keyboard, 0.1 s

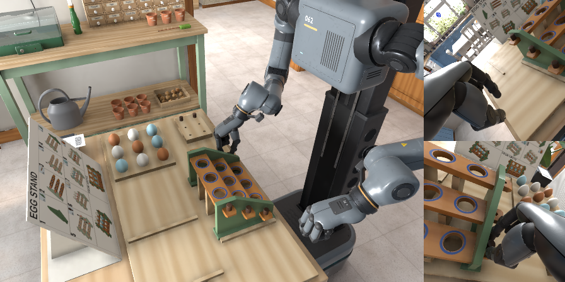R 40 730 826, 8 98 -17, -99 6 -13, 1, tips 16 34 123, 24 58 125, 6 45 64, -14 42 57. L 232 658 446, -13 99 -3, 98 13 14, 10, tips 17 -27 123, 25 -64 125, 6 -44 75, -13 -40 66. Base. Camera 812, -1 63 77, 100 2 0

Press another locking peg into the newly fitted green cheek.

R> f3 x1 L> x1
